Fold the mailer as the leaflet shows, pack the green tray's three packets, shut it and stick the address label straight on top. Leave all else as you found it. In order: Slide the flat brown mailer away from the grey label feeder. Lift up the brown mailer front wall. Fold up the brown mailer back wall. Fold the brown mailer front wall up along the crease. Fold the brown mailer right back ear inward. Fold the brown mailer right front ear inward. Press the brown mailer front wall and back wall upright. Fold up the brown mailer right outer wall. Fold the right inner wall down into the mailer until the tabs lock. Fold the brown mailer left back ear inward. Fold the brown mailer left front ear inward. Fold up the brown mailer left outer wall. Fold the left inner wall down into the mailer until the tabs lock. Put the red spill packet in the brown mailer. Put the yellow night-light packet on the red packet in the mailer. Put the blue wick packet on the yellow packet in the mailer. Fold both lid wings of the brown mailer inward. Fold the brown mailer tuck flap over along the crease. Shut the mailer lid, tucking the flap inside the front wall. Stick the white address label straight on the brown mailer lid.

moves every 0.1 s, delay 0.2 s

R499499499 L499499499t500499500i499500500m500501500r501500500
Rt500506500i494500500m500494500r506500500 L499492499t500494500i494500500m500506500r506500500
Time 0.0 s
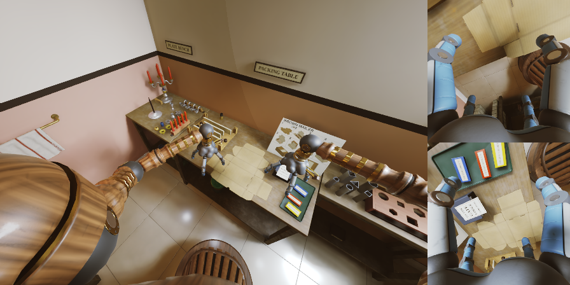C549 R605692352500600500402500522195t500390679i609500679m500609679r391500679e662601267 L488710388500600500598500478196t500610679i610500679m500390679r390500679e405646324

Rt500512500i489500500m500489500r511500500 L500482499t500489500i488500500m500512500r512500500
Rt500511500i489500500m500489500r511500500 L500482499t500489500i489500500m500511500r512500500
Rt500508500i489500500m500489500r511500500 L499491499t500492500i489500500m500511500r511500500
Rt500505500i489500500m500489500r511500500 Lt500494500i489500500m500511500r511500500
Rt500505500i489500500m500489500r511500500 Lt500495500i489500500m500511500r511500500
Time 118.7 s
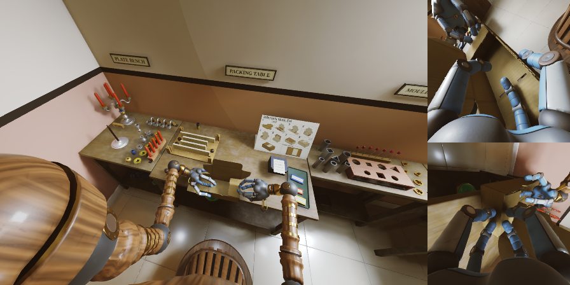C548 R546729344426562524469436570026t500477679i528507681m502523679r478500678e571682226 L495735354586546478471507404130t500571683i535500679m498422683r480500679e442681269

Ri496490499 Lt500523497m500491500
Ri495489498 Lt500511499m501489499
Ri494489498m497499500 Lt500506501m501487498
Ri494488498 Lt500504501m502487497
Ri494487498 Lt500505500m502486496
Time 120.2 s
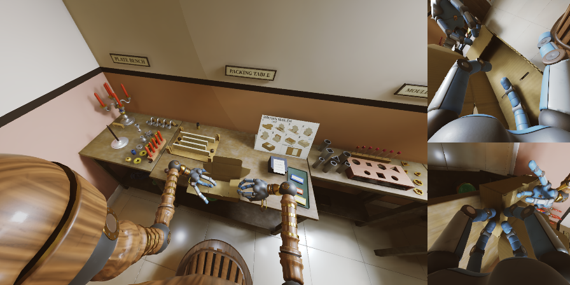C548 R545729344426563524469436570026t500477679i526502680m499523679r477499679e571682226 L496735354586545477471507405196t500615678i535500679m500390679r480500679e442681269

Ri488484493m501500500 L487496503499498501500t500504498
L474493507498495502500t500508496
Ri487484493 L467491509497494503500t500502499
L467490508497494503500t500497501
Ri486484492 L469486507498495502500t500495502
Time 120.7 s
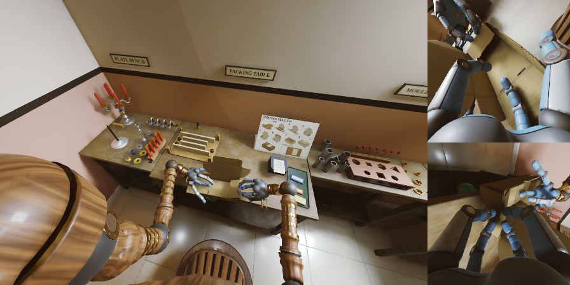C548 R545729344426563524468436570025t500477679i525501680m500522679r477500679e571682226 L488734356586547480476504403196t500621675i535500679m500390679r480500679e441681269

L472481505498497501500
L474477505t500499501
Ri485484492 L477475504
Ri485483491 L486483502
Ri484483491 L496494499
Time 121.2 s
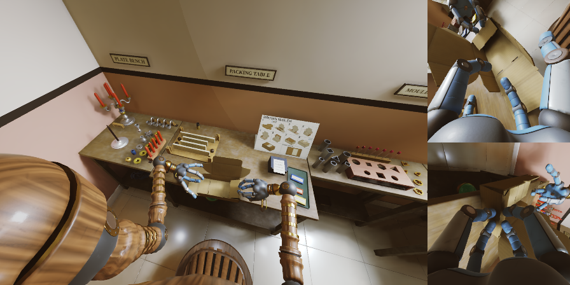C548 R545729344426563524468436570025t500477679i525501680m500522679r477500679e571682226 L472724360586548484482500402196t500616677i535500679m500390679r480500679e437680271

hold
Ri483483490
hold
hold
Ri482483489r500501499 Lt500495500i493500501m500503500r505500500
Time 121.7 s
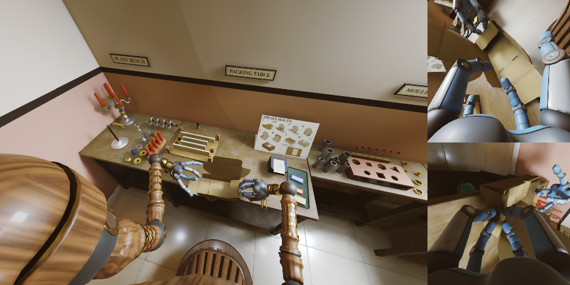C548 R545729344426563524468436570026t500477679i525500680m500522679r477500679e571682226 L470721360586548484482500402196t500616678i535500679m500390679r480500679e437680271

Lt500474508m500518505
Ri481483489 Lt500467509i493500501m500518505
Lt500467506i493500500m500518504
Ri481483488r500500501 Lt500467502i493500500m500518503
Ri480484488 Lt500469500i493500500m500518502
Lt500474499i491500499m500518501
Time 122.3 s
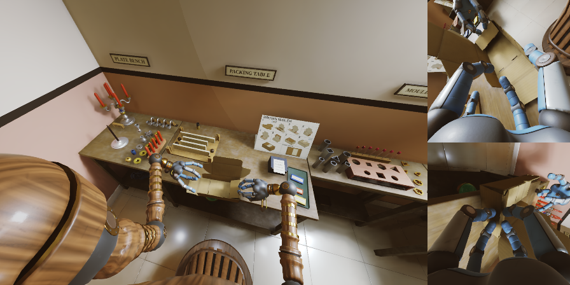C548 R545729344426563524468436570026t500477679i525500680m500522679r477501678e571682226 L470721360586548484482500402146t500577687i526500680m500411684r485500679e437680271

Ri480484487 Lt500477498i492500498m500516501
Ri479484487 Lt500478497m500514501
Lt500479496m500513501
Rr500499500 Lt500479494m500513500
Ri478484487 Lt500485495m500514499
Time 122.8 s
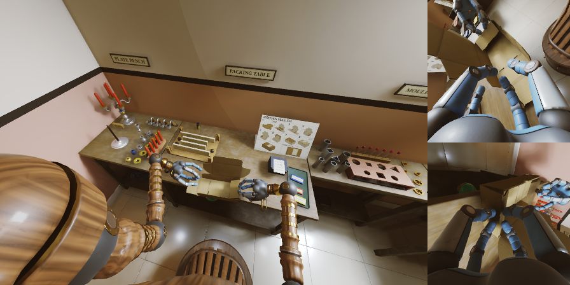C548 R545729344426563524468436570026t500477679i525500680m500522679r477500679e571682226 L470721360586548484482500402078t500534684i515500679m500437687r485500679e437680271

Rt500501500i478484486 L501499499501501501500t500491497m500530492
L504499498507504502500m500531492
Ri477484486r500501500 L508499496513507503500m500528494
L511499494515508503500m500517498
Ri477484485 L511498495515508503500t500497498i495500497m500503497r505500497
